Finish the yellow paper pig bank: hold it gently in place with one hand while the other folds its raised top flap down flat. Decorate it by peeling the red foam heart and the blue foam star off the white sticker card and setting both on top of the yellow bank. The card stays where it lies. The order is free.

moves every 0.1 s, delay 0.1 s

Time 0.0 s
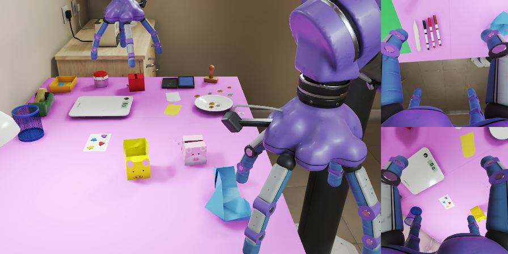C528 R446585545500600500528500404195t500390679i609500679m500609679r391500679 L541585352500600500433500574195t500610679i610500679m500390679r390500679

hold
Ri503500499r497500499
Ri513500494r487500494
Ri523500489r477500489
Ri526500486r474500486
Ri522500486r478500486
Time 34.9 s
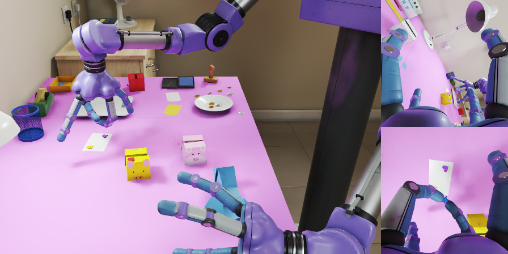C528 R434626488495600505578507438012t500484662i621500674m500516662r368500669 L494609361401500516494409459195t500610679i610500679m500390679r390500679

R539500460499482497500
R538500460499483498500
R538501461499483498500
R538501461499483497500
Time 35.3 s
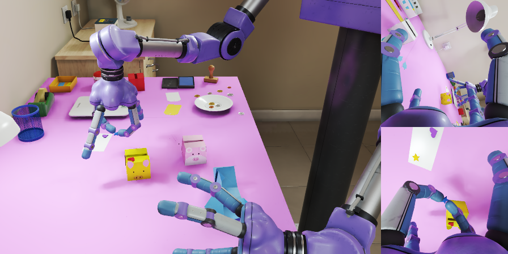C528 R450626471496600502592504460012t500484662i621500674m500516662r368500669 L494609361401500516494409459195t500610679i610500679m500390679r390500679

R537501462499484497500
R534501465499485498500
R526502473499488498500
R518504481499492498500
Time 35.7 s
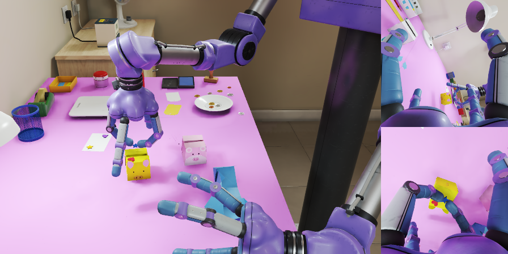C528 R465626456499600501598501482012t500484662i621500674m500516662r368500669 L494609361401500516494409459195t500610679i610500679m500390679r390500679

R509503490499496499500
hold
R500500500500500500500
hold
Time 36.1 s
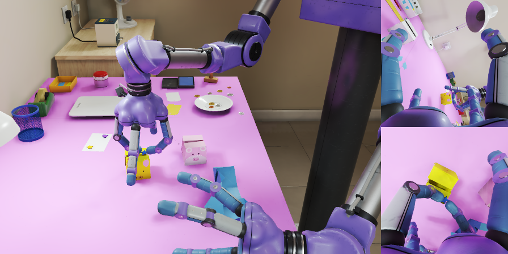C528 R469627452500600500599500488012t500484662i621500674m500516662r368500669 L494609361401500516494409459195t500610679i610500679m500390679r390500679

R500500500
R500502500
R500506500
R500508500
R500508501
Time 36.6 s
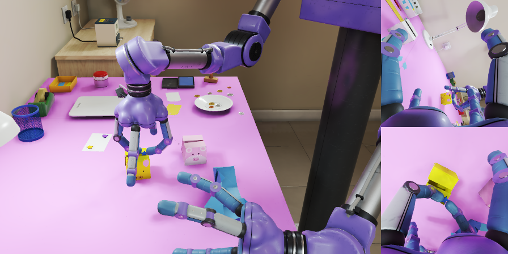C528 R469628452500600500599500488012t500484662i621500674m500516662r368500669 L494609361401500516494409459195t500610679i610500679m500390679r390500679

R500507500
R500506500
R500504500
hold
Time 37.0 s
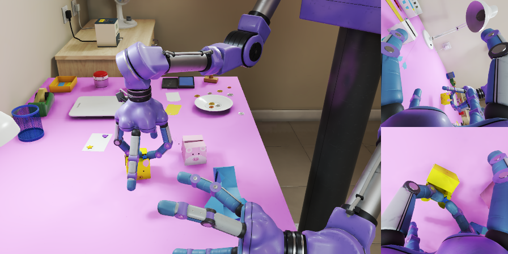C528 R469631452500600500599500488012t500484662i621500674m500516662r368500669 L494609361401500516494409459195t500610679i610500679m500390679r390500679

hold
Rt500502499
Rt500501500m500499500
Rt500499500m500501500
Rt500497500m500503500
hold
Rt500497500
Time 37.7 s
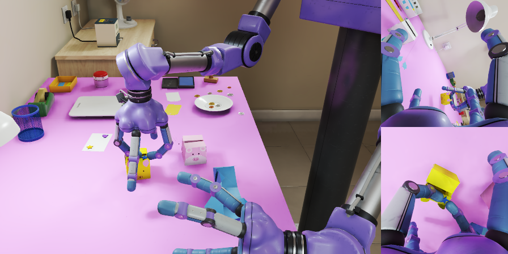C528 R469631452500600500599500488016t500483662i621500674m500518662r368500669 L494609361401500516494409459195t500610679i610500679m500390679r390500679

hold
hold
Rt500499501
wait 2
R500491500
R499481501
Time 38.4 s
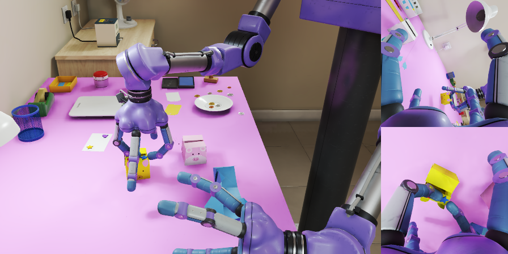C528 R469631452500600500599500488018t500481662i621500674m500519662r368500669 L494609361401500516494409459195t500610679i610500679m500390679r390500679

R496470504i509500495m500501500r495500496
R491465510i514500492r493500495
R484463517i515500491m500501501r490500492
R479465522i513500491m500501501
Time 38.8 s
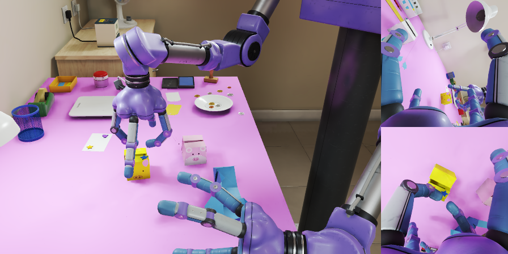C528 R466618455500600500599500487019t500481662i630500669m500519662r366500667 L494609361401500516494409459195t500610679i610500679m500390679r390500679

R477468524t500499501i511500492r491500493
R480472522i509500493r492500493
R484478518i506500495r495500496
R488484513r497500497
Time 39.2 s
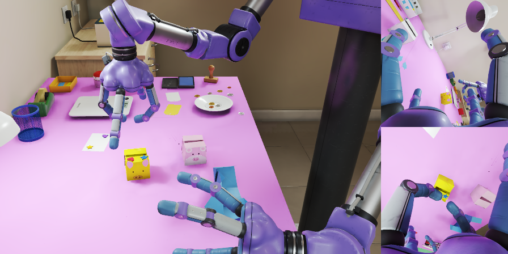C528 R458605464500600500599500488020t500480663i643500660m500520663r356500659 L494609361401500516494409459195t500610679i610500679m500390679r390500679

R494492507
Ri501500499r498500498
R500500500
hold
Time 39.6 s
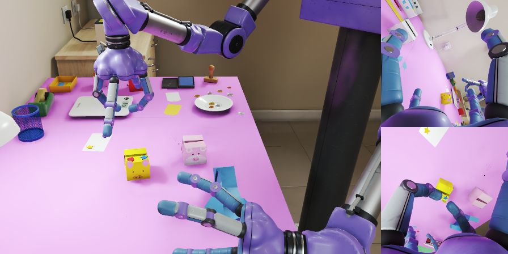C528 R455602467500600500599500488020t500480663i645500658m500520663r357500660 L494609361401500516494409459195t500610679i610500679m500390679r390500679

hold
hold
hold
hold
